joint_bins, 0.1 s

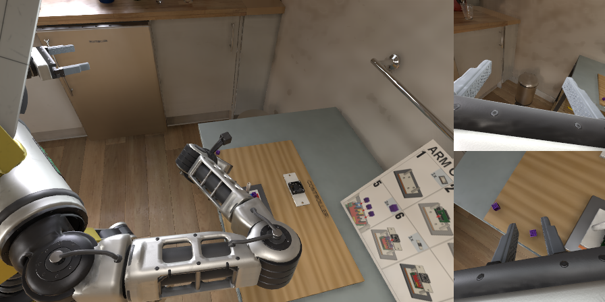R joints 85 41 -103 120 -141 69 83, 480 -105 68, 63 10 -77, 16 -99 0, 36. L joints -20 23 65 143 -102 64 -18, 339 413 254, 99 -8 -14, -9 -100 -3, 110. Torso joints 342. Base. Camera 112 -441 726, 49 43 -76, 71 -71 5

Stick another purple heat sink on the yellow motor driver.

126 127 128 127 126 129 129 83 128 127 128 128 128 128 127 255 129 128 128 128
